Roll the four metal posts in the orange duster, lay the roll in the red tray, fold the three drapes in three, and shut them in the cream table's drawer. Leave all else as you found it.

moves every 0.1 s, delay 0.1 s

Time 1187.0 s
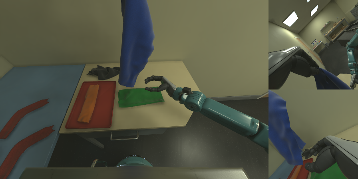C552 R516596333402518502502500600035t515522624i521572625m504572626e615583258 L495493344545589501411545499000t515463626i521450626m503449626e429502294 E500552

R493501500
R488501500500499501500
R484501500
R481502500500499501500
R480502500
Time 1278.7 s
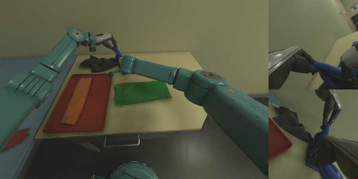C552 R481605371493596527479472594004t515537624i521556625m504557625e555561299 L469581392542587526446547430000t514457625i523450626m505450627e420561295 E500552

R500502502494500499500t500486500i500511500m500511500
R499502504493500498500t500484500
R499502504493500498500t500484500
R499502503493500498500t500487500
R500502503493500498500t500490501e488491500
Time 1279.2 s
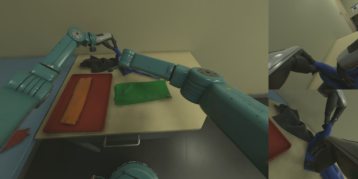C552 R481605372496599515478484596028t515524623i521567625m504568625e549558299 L469581392542587526446547430000t514457625i523450626m505450627e420561295 E500552

R500503503493500499500t500496501
R500502504494500499500t500510500i499495499m500498500e487491500
R500502504495500499500t501521496i499489497m500495498e487490500
R499502504495500498500t502528492i499485495m500492497e485491498
R499501503494501499500t502519494m500493498
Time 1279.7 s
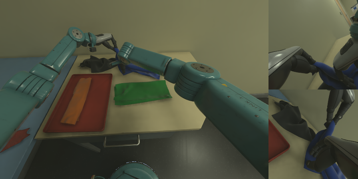C552 R481606373498600504478496597007t516539621i520558623m504563623e542553299 L469581392542587526446547430000t514457625i523450626m505450627e420561295 E500552

R499500502494500499500t499488504i501510503m500504502
R500500501m500508503
Rm500510503
Rm500506502
Rt500497500
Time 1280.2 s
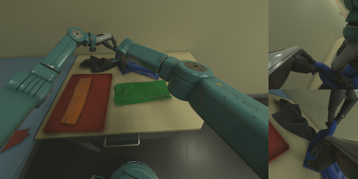C552 R481606373499600499478501598025t515528624i521566625m504569626e538551298 L469581392542587526446547430000t514457625i523450626m505450627e420561295 E500552

Ri500502500
hold
hold
R500502500m499501500
Ri500499500
R500503500
hold
Rm500500501
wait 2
Rt500504500i500496500m501495500
R500503500m500494500
R500503501i500496500
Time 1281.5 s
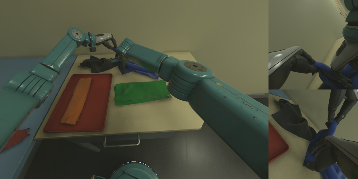C552 R481606374499600499478500598023t515528624i521565625m504566625e537551298 L469581392542587526446547430000t514457625i523450626m505450627e420561295 E500552

R500503501t500504500i500496500m500495500
R500503501i500496500m500495500
R500503501t500504500i500496500m500495500
R500503501t500504500i500496500m500495500
R500503502t500504500i500496500m500495500
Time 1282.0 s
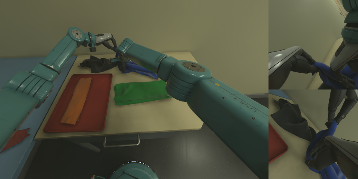C552 R480606375499600499478501597010t515533624i521558625m504558625e536551297 L469581392542587526446547430000t514457625i523450626m505450627e420561295 E500552

R500503502t500504500i500496500m500495500
R500503502t500505500i500496500m500495500
Rt500505500i500496500m500494500
R500503501t500506500i500496500m500494500
R500503501t500507499i500495500m500494499
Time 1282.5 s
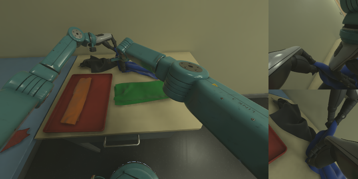C552 R480606375499600499478501597001t515536625i521553625m504552626e533551297 L469581392542587526446547430000t514457625i523450626m505450627e420561295 E500552

R500503501t500503499i500495499m500499499
Ri500495499
Rt500512496i499494497m501494497
Rt502522492i498490495m501491496
Rt503529488i498486493m501488495
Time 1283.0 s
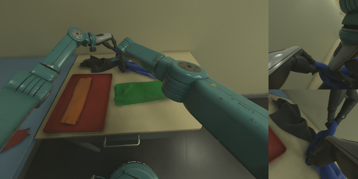C552 R480606376499600499478501598000t515541624i521548624m504548625e533550296 L469581392542587526446547430000t514457625i523450626m505450627e420561295 E500552

hold
hold
Ri498484492
hold
R500499500501500500500 L500499500
R501495498503499500500 L499498499
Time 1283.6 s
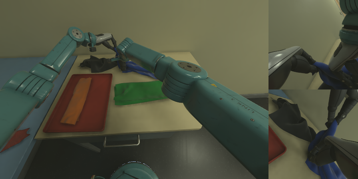C552 R480606376499600499478500598000t514545623i523548625m503545624e533551297 L469581392542587526446547430000t514457625i523450626m505450627e420561295 E500552

R503489496505499501500i497485493 L499495498501499501500
R504483494507498501500 L499493498
R505480493508496502500 L499492497501499501500
R506480493509496502500 L498491496
R509481493508495502500i499482491 L497491495501499501500
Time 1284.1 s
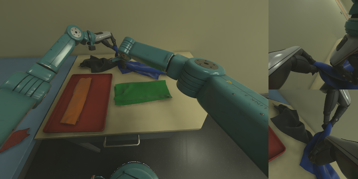C552 R482599373497599511474489596000t513545623i520550625m503545624e551551301 L469578390540587528447547430000t514457625i523450626m505450627e416561294 E500552

R511482493507494502500t503506498i501494497m502502499 L497490493502499501500
R512483493506494502500t502505498i501495498m501503500 L497490492502499501500
R512483493505494502500t502503499i500497499e529494500 L498490491502499501500
R512482493506494502500e528493499 L497490492502498501500
R513482493506494503500t500500499i499498499m500501500 L497490492
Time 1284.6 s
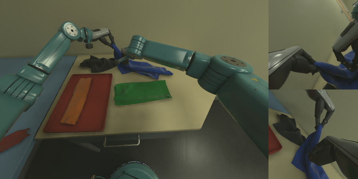C552 R488589370491597523465475590000t514545623i522551626m504549625e567548302 L467572387538587531448548430000t514456625i523450626m505450627e410561291 E500552

R513483493506494503500 L497490491501499501500
R512484494506494503500t500500499i500498499 L497491491502498501500
R512483494505494503500 L497491491502498501500
R513483493505494503500m500501501 L497490492502499501500
R512485494505495503500 L498491493501499501500
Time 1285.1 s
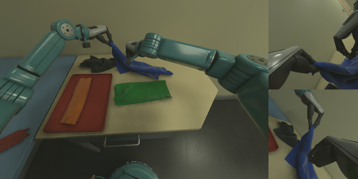C552 R494579367483593532457463583000t514543623i522551625m504549624e581548300 L465567382535587535449549429000t514456625i523450626m505450627e405561288 E500552

R508489496504496502500 L497493495
R505493498502497501500 L498496497501499500500
hold
hold
L500500500
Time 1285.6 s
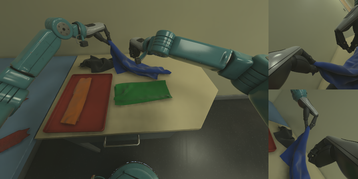C552 R498575366479591536454458578000t514543623i522551625m504550625e585547298 L464565380534586537450550429000t514456625i523450626m505450627e403561287 E500552

hold
R500500499m500499500 L501500499
R502500499 L502500499 B501502500
R505500498 L504500498 B502504500
R506500497 L506500497 B503506500
R508500496 L508500496 B504508500
